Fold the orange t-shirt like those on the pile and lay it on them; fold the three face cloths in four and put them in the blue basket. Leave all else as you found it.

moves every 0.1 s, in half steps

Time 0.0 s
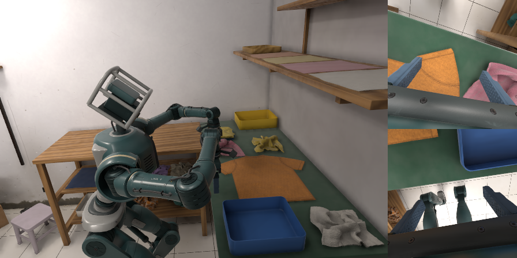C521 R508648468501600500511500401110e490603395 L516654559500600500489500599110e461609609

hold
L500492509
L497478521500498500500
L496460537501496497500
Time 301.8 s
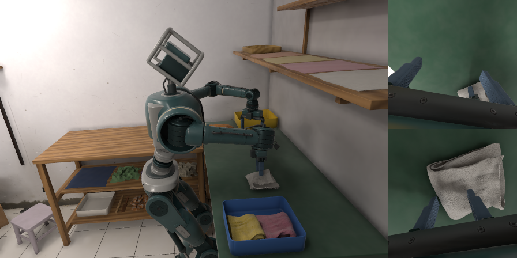C521 R571672523500599483501483401054e556596461 L572638579499600500578500437110e520583633

R499510498
R500510500
R500512500500498500500
R500512500
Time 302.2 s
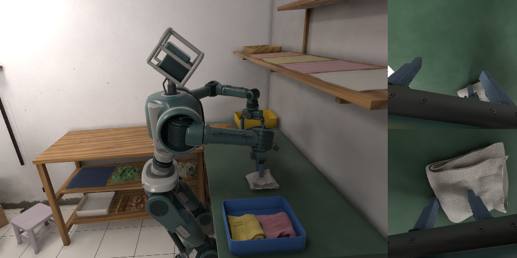C521 R571675523500599483502483401054e556597462 L572638579499600500578500437110e520583633

R500512500
R500510500
R500506500
hold
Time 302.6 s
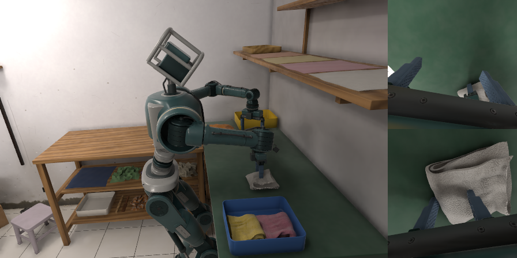C521 R571676523500599483502483401054e556598462 L572638579499600500578500437110e520583633

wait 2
R499504498
R499506498
R499508498
R499508498
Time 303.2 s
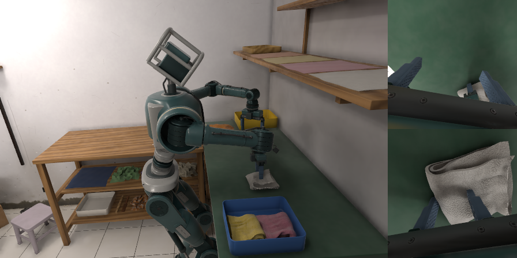C521 R571677523500599483502483401054e556599462 L572638579499600500578500437110e520583633

hold
R499504498
R499504498
R499506498
hold
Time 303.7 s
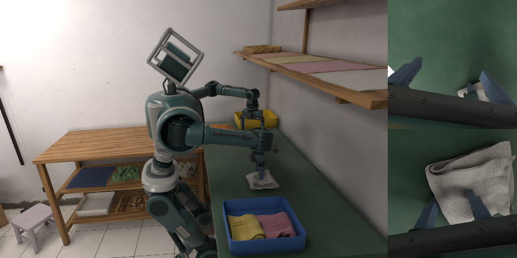C521 R571678523500599483502483401054e555599462 L572638579499600500578500437110e520583633

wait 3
R499506498
hold
hold
R500506496500500500496
R499506494
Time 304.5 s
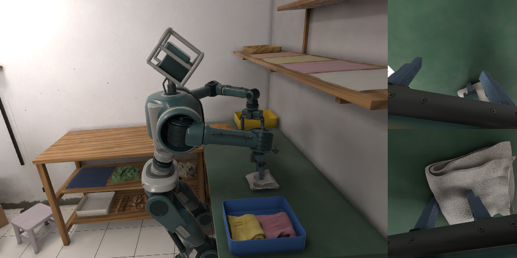C521 R571678522501598482502482402050e555599462 L572638579499600500578500437110e520583633

R500506491500502500492
R499506494
R499506494501500502491
hold
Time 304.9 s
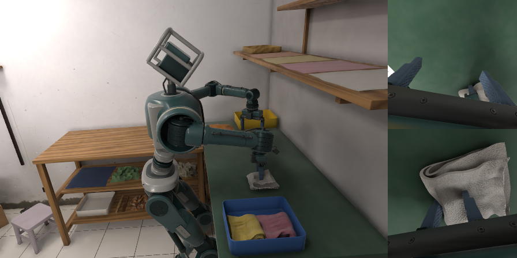C521 R571678521500598482502482402037e555599461 L572638579499600500578500437110e520583633

R498506496503500501495
R498506496
R498506496503500501493
R499506494
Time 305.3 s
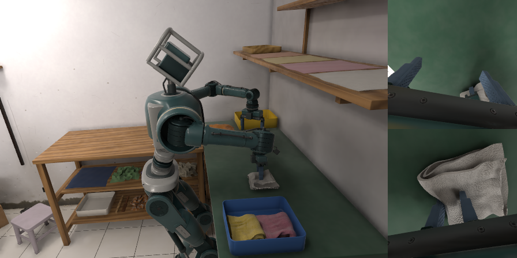C521 R571678520500598482502482402027e556599460 L572638579499600500578500437110e520583633

R497506495502500499493
R497506495500500500500
R498506496501500502493
R497506495
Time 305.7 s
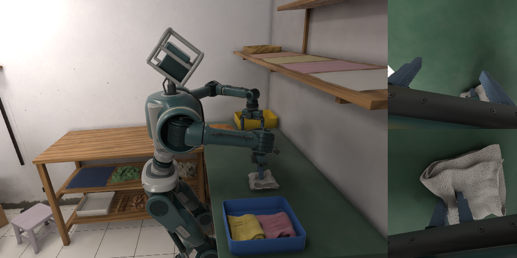C521 R571677519501598483502483402018e556598459 L572638579499600500578500437110e520583633

R497506493501500502491
R498506492501500502491
R497508493501500502493
R497508488500500500493
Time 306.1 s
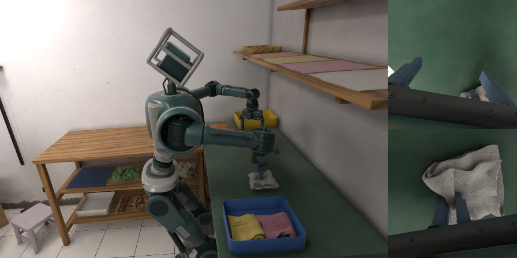C521 R571677518501599483502483401013e556598458 L572638579499600500578500437110e520583633

R497506488498500501494
R498506492499500503494
R497508495501500502494
R497508495
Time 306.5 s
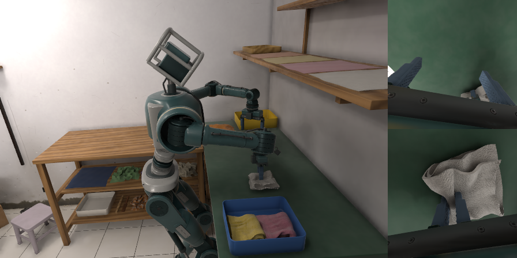C521 R571677517501599484501484401012e556598457 L572638579499600500578500437110e520583633

R497508495498498501500
hold
hold
R499490494
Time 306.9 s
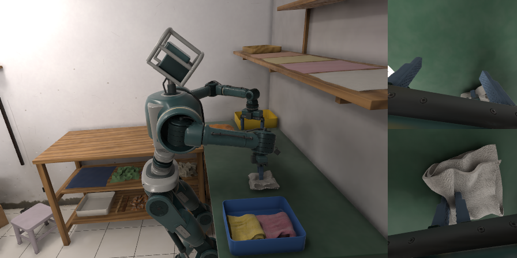C521 R571677517501599483502483401012e556598457 L572638579499600500578500437110e520583633

R499478489498502501500
R498464487
R499450489500504500500
R499442485498506501500
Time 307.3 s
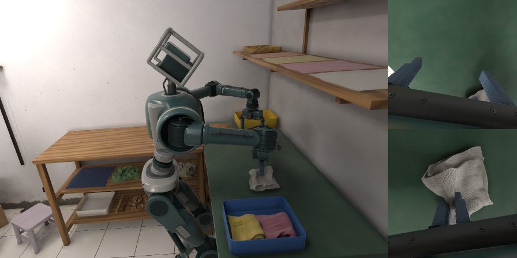C521 R571668514500598483500483402011e556594453 L572638579499600500578500437110e520583632

R497444479498506501500
R497446475496508502500
R497448475496508502500
R496450473496510500500
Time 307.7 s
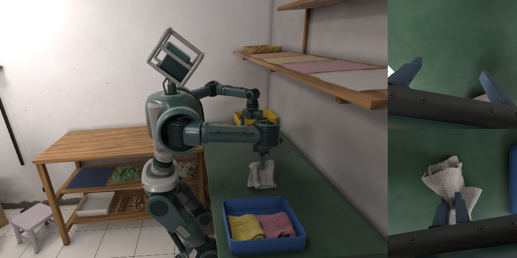C521 R570656509498598481495481402011e556587448 L572638579499600500578500437110e520583633

R492454470496512500500
R491462467496518500500
R487472464496526502500
R485476465496530502500
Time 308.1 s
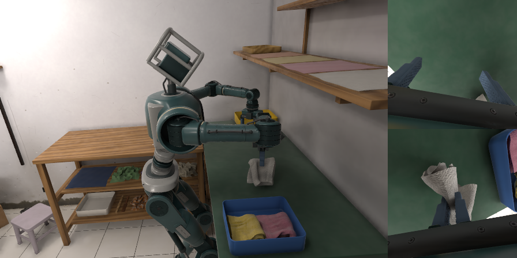C521 R568649503496598479482479404011e555583441 L572638579499600500578500437110e520583633

R487478464496530500500
R486478462496530500500
R486478462496530502500
R485476465496530502500
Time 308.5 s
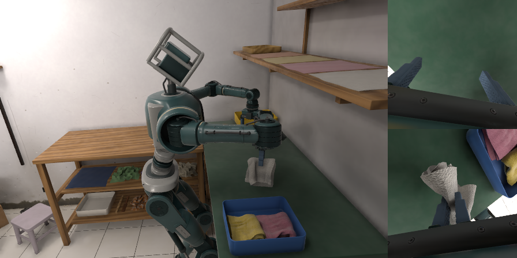C521 R564643494490597478460476412011e553580434 L572638579499600500578500437110e520583633

R485478463496528502500
R483482459496528502500
R481486456496528502500
R479492450496528502500
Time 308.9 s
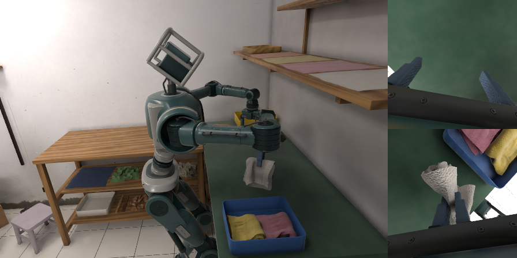C521 R560640484484597479443474422011e549579425 L572638579499600500578500437110e520583633

R477494447497528504500
R476496445495526504500
R477496447495526504500e468496451
R477496447495526504500e467496454
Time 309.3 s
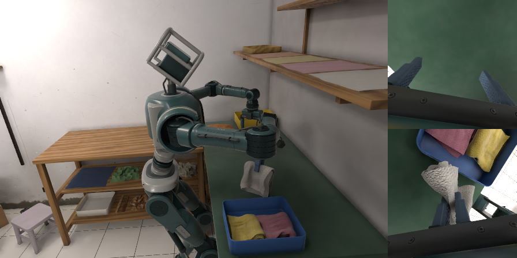C521 R555639473478596481429470436011e542578414 L572638579499600500578500437110e520583633

R477494447495526504500e462494452
R477496447497526504500
R477496447495526504500
R479494446495528503500
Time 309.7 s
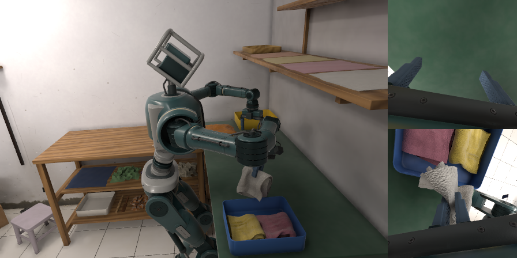C521 R550638461472594483419467451011e533578404 L572637579499600500578500437110e520583633

R477496447495528504500
R477498447496526506500
R477502447497526508500
R477504447497526508500
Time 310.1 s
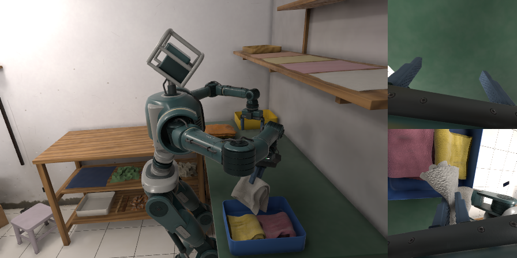C521 R545638449464593488413463468011e523580395 L572638579499600500578500437110e520583633

R477504447495526509500
R479504446495528509500
R479506448497528508500e454502478
R478506449498526510500
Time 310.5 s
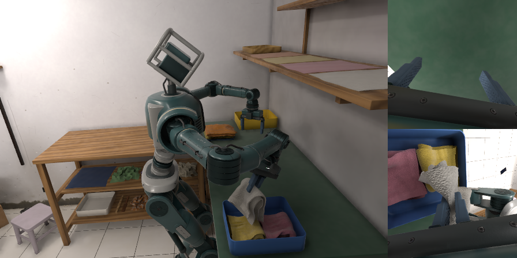C521 R541639437457590494411457486011e512581389 L572637579499600500578500437110e520583633

R480504450497526508500
R482504458497522508500
R487502468496516506500
R494500483497510504500
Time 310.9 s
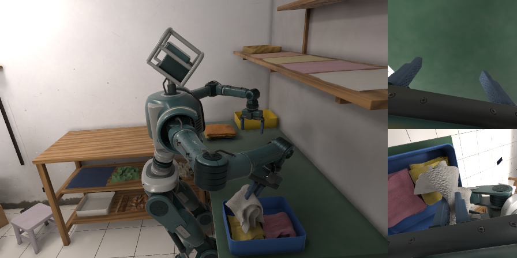C521 R537640429452588499412452500011e503583386 L572638579499600500578500437110e520583633

hold
hold
hold
hold
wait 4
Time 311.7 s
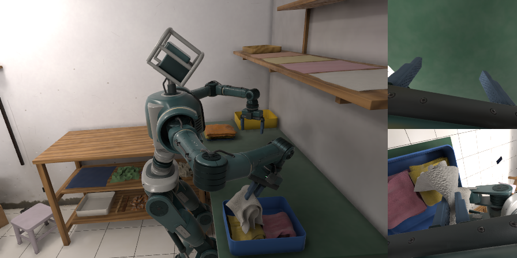C521 R537640429452588499412452500011e503583386 L572638579499600500578500437110e520583633

R492504502499502507500
R486508502500502513500
R478512504501502520500
R473514504500502524500
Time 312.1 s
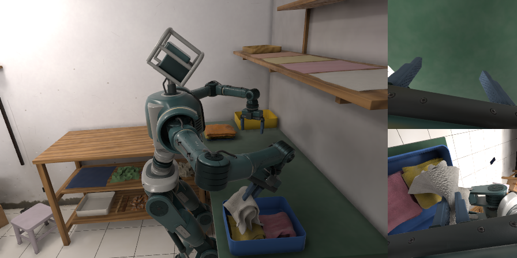C521 R534641429445583500417445501011e504583386 L572638579499600500578500437110e520583633

R471516505500502527500
R472516507500500527500
R476518505500500524500
R479520503501500520500
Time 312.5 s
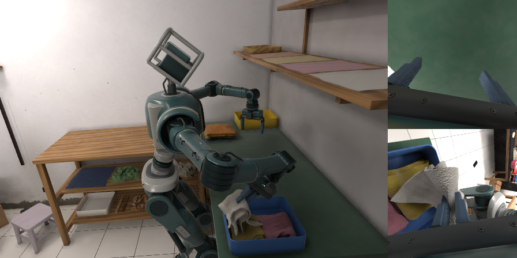C521 R529644431432573500427432501011e508585388 L572638579499600500578500437110e520583633

R487526502501500517500
R494530501500500513500
R502530499500500509500
R509528500501500506500
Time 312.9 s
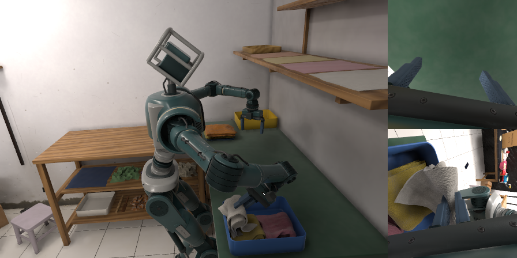C521 R527650431424565500435424501011e513587389 L572638579499600500578500437110e520583633

R518526500500500504500
R524522500
R530514499500500500500
R533506500501500497500e521496512
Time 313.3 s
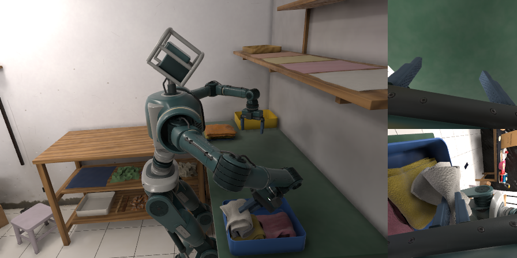C521 R532656431423564500436423501011e518589392 L572638579499600500578500437110e520583633

R536504501500500496500e521492512
R536502501498500496500
R536502501500500496500
R535504499500500496500
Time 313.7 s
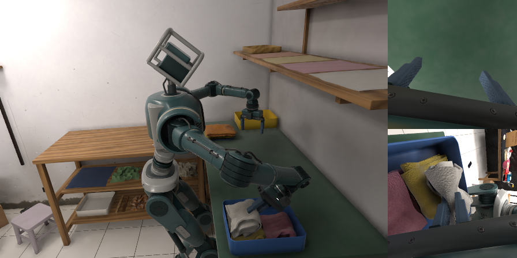C521 R540656431425566501434425500011e522588395 L572638579499600500578500437110e520583633

R529504500
R520502499499500498500
R511500499
hold
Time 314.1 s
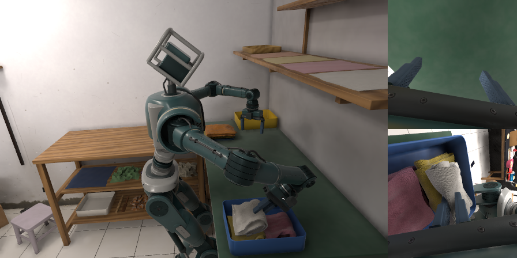C521 R544657431427568500432427501011e525588397 L572638579499600500578500437110e520583633

hold
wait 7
R507502501
R516504501502500499500
R524504500501498497500
